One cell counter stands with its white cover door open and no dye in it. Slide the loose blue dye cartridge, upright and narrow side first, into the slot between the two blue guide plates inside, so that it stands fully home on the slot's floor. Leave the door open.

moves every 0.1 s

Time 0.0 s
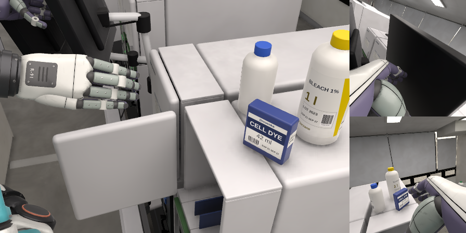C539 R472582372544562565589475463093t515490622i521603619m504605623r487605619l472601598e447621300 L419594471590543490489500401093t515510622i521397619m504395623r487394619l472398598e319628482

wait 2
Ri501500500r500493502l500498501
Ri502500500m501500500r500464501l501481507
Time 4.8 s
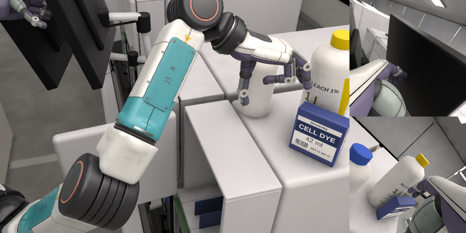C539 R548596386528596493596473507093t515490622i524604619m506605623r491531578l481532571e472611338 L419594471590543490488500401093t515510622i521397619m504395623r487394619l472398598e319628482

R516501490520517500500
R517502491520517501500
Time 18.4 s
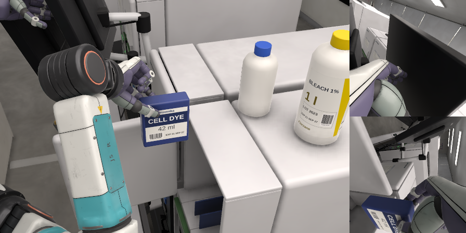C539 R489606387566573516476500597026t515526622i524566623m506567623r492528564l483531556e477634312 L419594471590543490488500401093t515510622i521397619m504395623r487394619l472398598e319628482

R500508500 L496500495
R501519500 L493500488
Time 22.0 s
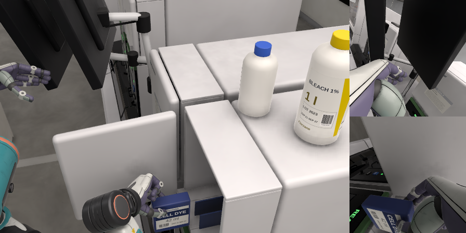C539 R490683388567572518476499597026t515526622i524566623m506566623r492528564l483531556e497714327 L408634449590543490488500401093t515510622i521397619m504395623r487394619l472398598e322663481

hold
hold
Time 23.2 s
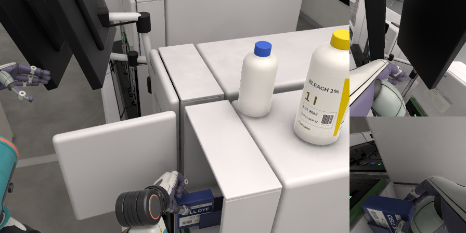C539 R507685392566573518476499597026t515526622i524566623m506566623r492528564l483531556e499720331 L408634449590543490488500401093t515510622i521397619m504395623r487394619l472398598e322663481

R524500506499501499500t505533486i497479494m499483493
R524500506
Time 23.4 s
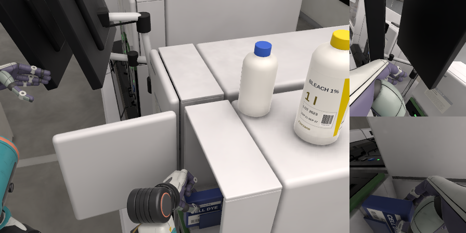C539 R512685393567573516476500597026t516525622i525566623m506566623r492528564l483531556e499721331 L408634449590543490488500401093t515510622i521397619m504395623r487394619l472398598e322663481

R523500505
R522500505
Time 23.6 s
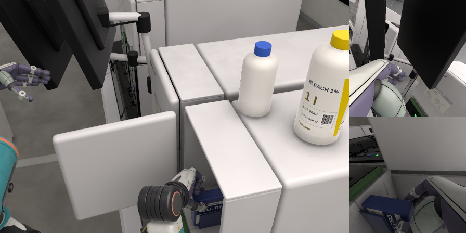C539 R516685394567572516476500597026t516525622i525566623m506566623r492528564l483531556e499721331 L407634449590543490488500401093t515510622i521397619m504395623r487394619l472398598e322663481

R519500505t503532487i496480494
R514501503t503531487m499484493
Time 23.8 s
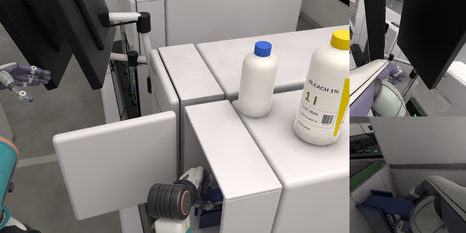C539 R521685396567572516477500597026t516525622i524566623m506566623r492528564l483531556e499721331 L408634449590543490488500401093t515510622i521397619m504395623r487394619l472398598e322663481

R510501502i496481494
R507501502t503531488m500485494
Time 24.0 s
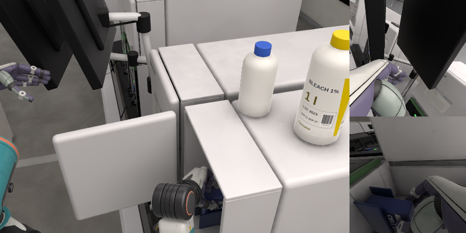C539 R523686396567572517476500597026t516525622i523566623m505566623r492528564l483531556e499721331 L407634449590543490488500401093t515510622i521397619m504395623r487394619l472398598e322663481

R504500501
Rt504532487m500484494
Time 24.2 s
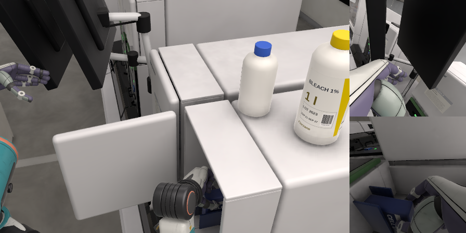C539 R523686396567572516476500597026t516525622i523566623m507566623r492528564l483531556e499721331 L407634448590542490488500401093t515510622i521397619m504395623r487394619l472398598e322663481

hold
R502501501501500500500
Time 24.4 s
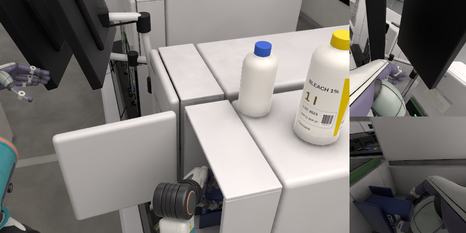C539 R523686396567572517476500597026t516525622i523566623m507566623r492528564l483531556e499721331 L407634448590542490488500401093t515510622i521397619m504395623r487394619l472398598e322663481

Rt503533486i498481494
hold
Rt502525491i498486496m499488495
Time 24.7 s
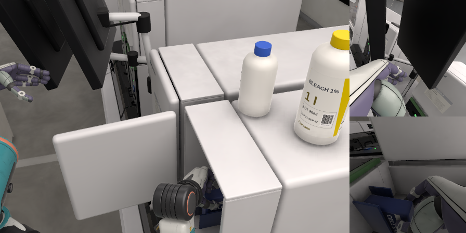C539 R523686396567572517476499597026t516525622i524566623m507566623r492528564l483531556e499722331 L407634448590542490488500401093t515510622i521397619m504395623r487394619l472398598e322663481

R501501500t500509498i498495499m500496499r500500499
R500501500t500499500i499500500m500501500r500500501
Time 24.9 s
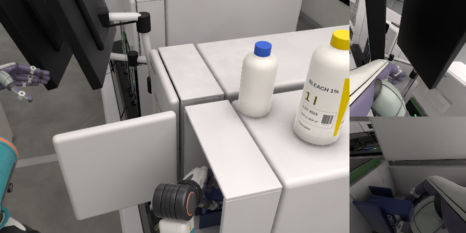C539 R523686396567572517476499597027t516524622i524566623m507566623r492528564l483531556e499722331 L407634448590542490488500401093t515510622i521397619m504395623r487394619l472398598e322663481

Ri500501500r499500500
Ri500501500m500501500r500500499
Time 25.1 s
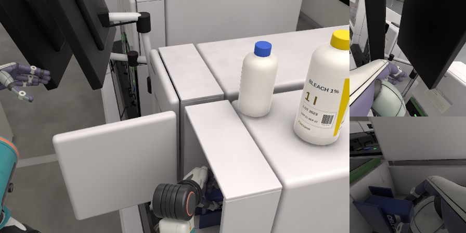C539 R523686396567572517476499597030t516522622i524567623m507567623r492528565l483531557e499722331 L407634449590543490488500401093t515510622i521397619m504395623r487394619l472398598e322663481

Rt501500500i500501500m500501500r500500499
Rt500498500i500503500m500503500
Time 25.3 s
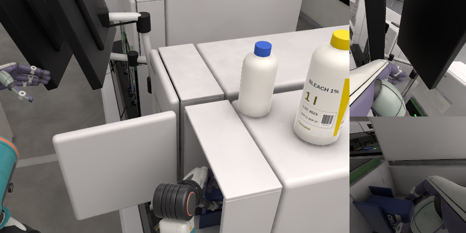C539 R523686396567572517476499597031t516522622i524568623m507568623r492528564l483531557e499722331 L407634449590543490488500401093t515510622i521397619m504395623r487394619l472398598e322663481

Rt500495500i500507500m500508500r500500503l500499504
R499499499t499493500i500509500m500510500r500499505l500500504
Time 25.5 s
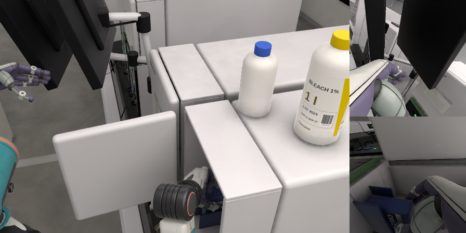C539 R524686396567572517476499597038t516520622i524572623m507573623r492528566l483531558e499722332 L408634449590543490488500401093t515510622i521397619m504395623r487394619l472398598e322663481

R492496498t499492500i500511500m500511500r499502509l500500509
R485494496t499491500i500511500m499510500r499502507l500500505
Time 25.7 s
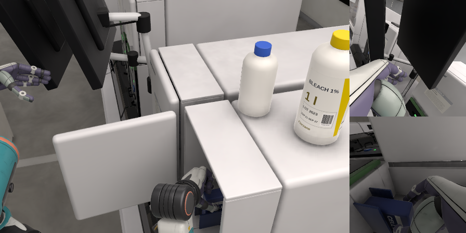C539 R521685396567572517476499597050t515515622i524579623m507580623r492529572l483531563e499721331 L408634449590543490488500401093t515510622i521397619m504395623r487394619l472398598e322663481

R478491494t500494500i500507500r499501504l500500506
R474489492t500497500r500501503l500500504
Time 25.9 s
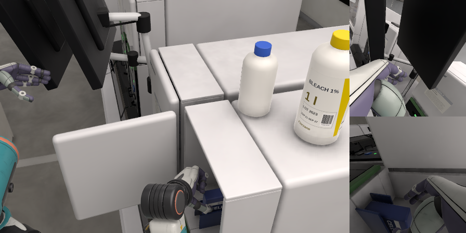C539 R516683394567572517476499597059t515511622i524584623m506584623r491530574l482531566e498720330 L408634449590543490488500401093t515510622i521397619m504395623r487394619l472398598e322663481

R471486490r500501503l500500504
R469484488l500501502
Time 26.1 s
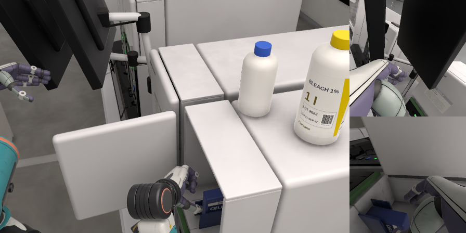C539 R510680392567572517476499597059t515511622i524584623m506585623r491531577l482531568e498716328 L408634449590543490488500401093t515510622i521397619m504395623r487394619l472398598e322663481

R468483488r500501502l500501502
R470484488l500501502
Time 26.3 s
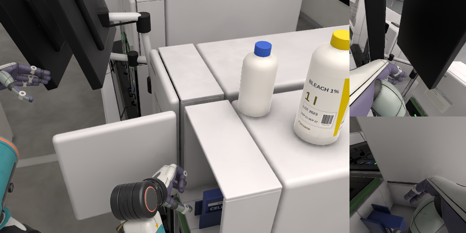C539 R503676389568572517477499597059t515510622i524584623m506585623r491531578l482531569e496711325 L408634449590543490488500401093t515510622i521397619m504395623r487394619l472398598e322663481

R477488491l500501502
R485492494l500501502
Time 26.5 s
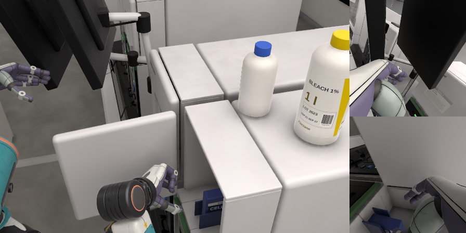C539 R498674387567572517477499597059t515510622i524584623m506585623r492531578l482532570e494707322 L407634449590542490488500401093t515510622i521397619m504395623r487394619l472398598e322663481

R493496497
hold
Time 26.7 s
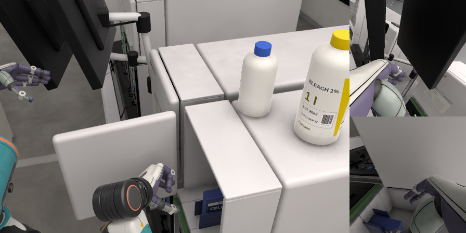C539 R497673387567572517476499597059t515510622i524584623m506585623r492531578l482532570e494706321 L407634449590543490488500401093t515510622i521397619m504395623r487394619l472398598e322663481

hold
hold
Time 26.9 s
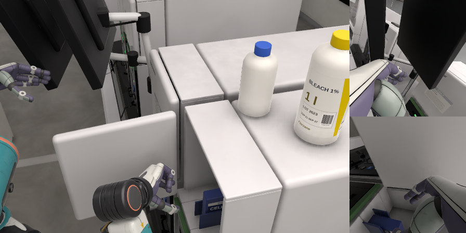C539 R497673387567572517476499597059t515510622i524584623m506585623r492531578l482532570e494706321 L408634449590543490488500401093t515510622i521397619m504395623r487394619l472398598e322663481

hold
hold
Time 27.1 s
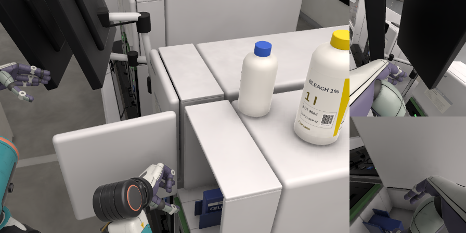C539 R497673387567572517476499597059t515510622i524584623m506585623r492531578l482532570e494706321 L408634449590543490488500401093t515510622i521397619m504395623r487394619l472398598e322663481

hold
hold
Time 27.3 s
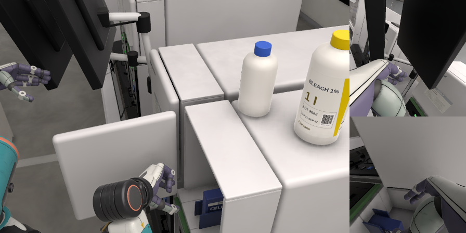C539 R497673387567572517476499597059t515510622i524584623m506585623r492531578l482532570e494706321 L408634449590543490488500401093t515510622i521397619m504395623r487394619l472398598e322663481

done
